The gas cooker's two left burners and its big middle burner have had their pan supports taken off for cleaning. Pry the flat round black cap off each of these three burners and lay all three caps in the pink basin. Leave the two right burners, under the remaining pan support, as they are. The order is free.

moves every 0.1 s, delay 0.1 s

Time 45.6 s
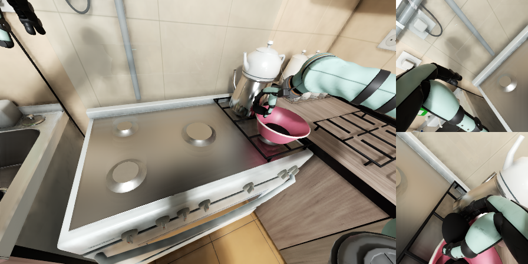C543 R572565358497600503476496597052t513510605i518574606m503574605e624524266 L435514315500600499537500407081t513510603i518411604m503410605e402504238

R538500499500504499500
R531500498500503499500
R523500498
R517500498500501500500
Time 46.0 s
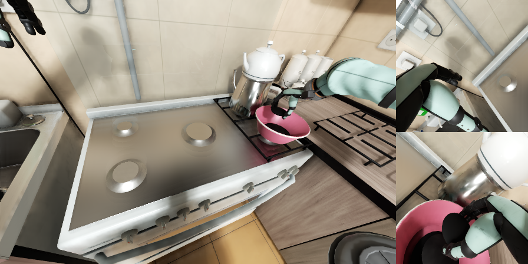C543 R586565358497600503481497598052t513510605i518574606m503574605e624522261 L435514315500600499537500407081t513510603i518411604m503410605e402504238

R509500498500501500500
hold
hold
hold
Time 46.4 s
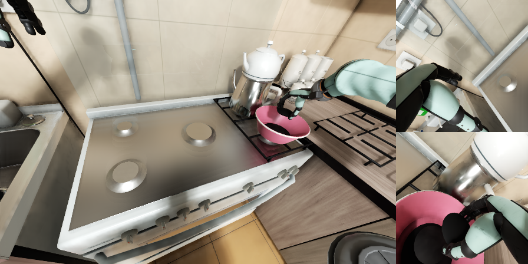C543 R591566358497600503482497598052t513510605i518574606m503574605e625521260 L435514315500600499537500407081t513510603i518411604m503410605e402504238

R500509498
R500519498
R500526498
R500529498
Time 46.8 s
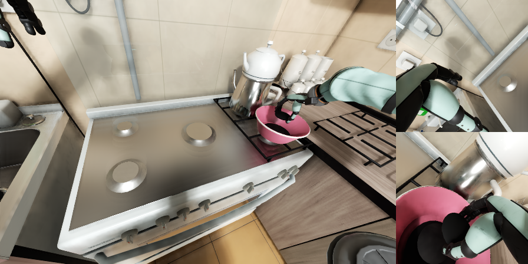C543 R591571358498600503482497598051t513510605i518574606m503574605e625521260 L435514315500600499537500407081t513510603i518411604m503410605e402504238

R500525498
R500519497
R500515497
R501512498t502508499i499494500
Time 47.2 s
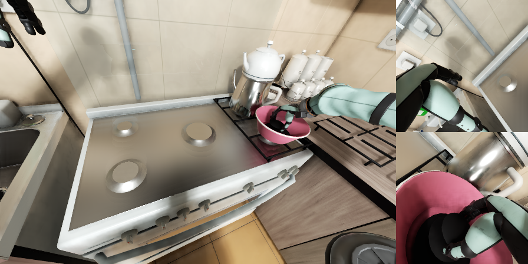C543 R591582358497600503482497598052t513510605i518574606m503574605e624522262 L435514315500600499537500407081t513510603i518411604m503410605e402504238

R501506498
hold
hold
Rt500508500i500493500m500496500
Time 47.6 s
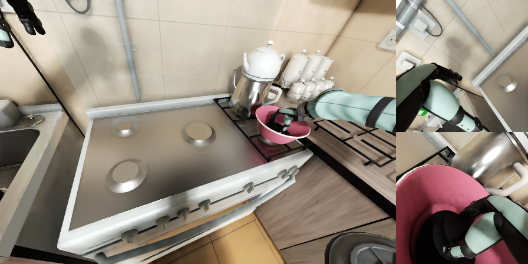C543 R591584358498600503482497598045t515514604i517571606m503572605e624522262 L435514315500600499537500407081t513510603i518411604m503410605e402504238

Rt499507500i500493500m500496500
Ri500493499
Rt499506499i500493499m500496499
R501500499t500507499i500493499m500496499
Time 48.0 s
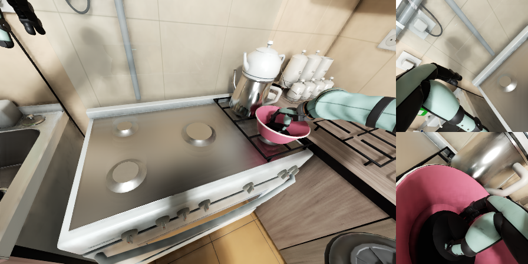C543 R591584358498600503482497598041t514516604i518569605m503569605e624522262 L435514315500600499537500407081t513510603i518411604m503410605e402504238

hold
hold
R500500498
hold
Rt500503500i500497500m500499500
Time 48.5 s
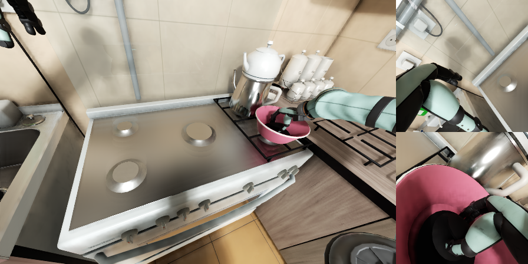C543 R591584358498600503482497598040t513516604i518569605m503569605e624522263 L435514315500600499537500407081t513510603i518411604m503410605e402504238

R500501498t501500500i500499500m500499500
R500502498t500499500i500501500m500501500
Rt500498500i500502500m500502500
R501499498t500498500i500502500m500503500
R501494498t500497500i500503500m500503500
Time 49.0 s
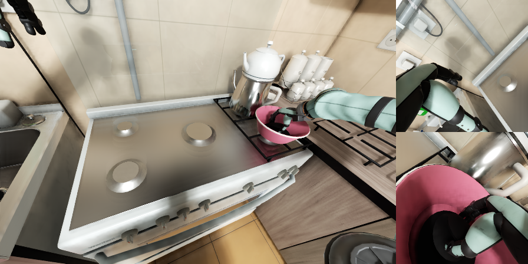C543 R591584358498600503482497598044t513514604i518571605m503571605e624522263 L435514315500600499537500407081t513510603i518411604m503410605e402504238

R501485498t500488500i500509500m500508500
R500475498t500479500i500515499m500513500e499511515
R500467496t500474497i500513499m500516500
R499460494t500481497i500508499m500512500
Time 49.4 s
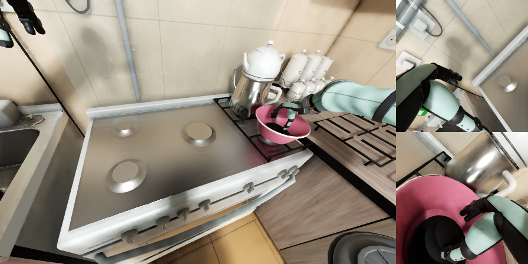C543 R591574358498600503482497598076t513495604i518585605m503583606e625522260 L435514315500600499537500407081t513510603i518411604m503410605e402504238

R497460488t500493499i500504500
R494464478i500502500
R492470471t500503501
R492476469
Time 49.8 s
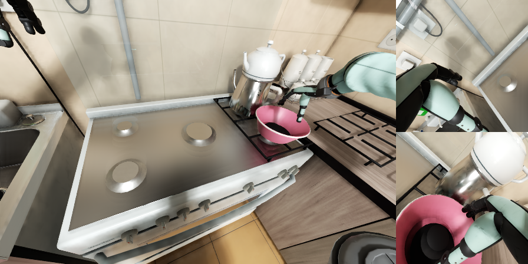C543 R588558350498600503482497598081t513488603i518589604m503590605e626520253 L435514315500600499537499407081t513510603i518411604m503410605e402504238

R493483473
R494489480
R497494487
R499497494
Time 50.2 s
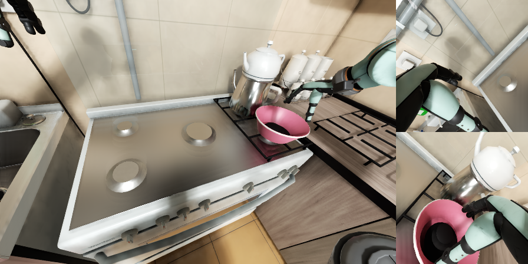C543 R586552342498600503482496598081t513490603i518589604m503590605e626519247 L435514315500600499537500407081t513510603i518411604m503410605e402504238

hold
hold
hold
hold
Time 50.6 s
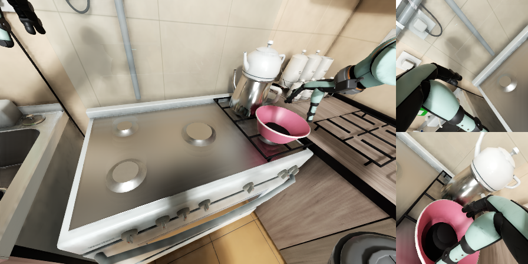C543 R585552341497600503482497598081t513490603i518589604m503590605e626518247 L435514315500600499537500407081t513510603i518411604m503410605e402504238

hold
hold
hold
R501500498
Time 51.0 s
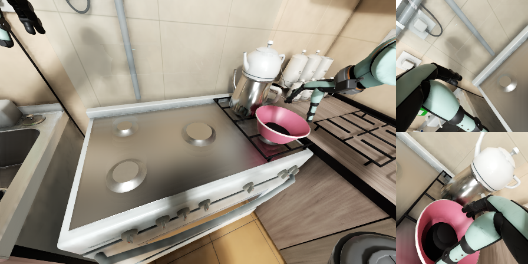C543 R585552341497600503482497598081t513490603i518589604m503590605e626518247 L435514315500600499537500407081t513510603i518411604m503410605e402504238

hold
hold
hold
hold
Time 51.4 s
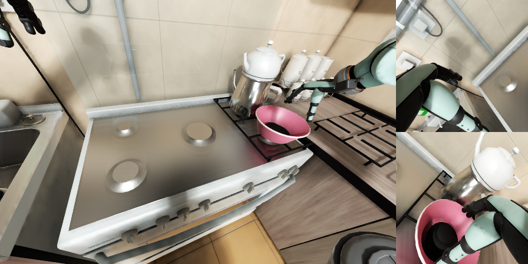C543 R586552341497600503482497598081t513490603i518589604m503590605e626518247 L435514315500600499537500407081t513510603i518411604m503410605e402504238

done
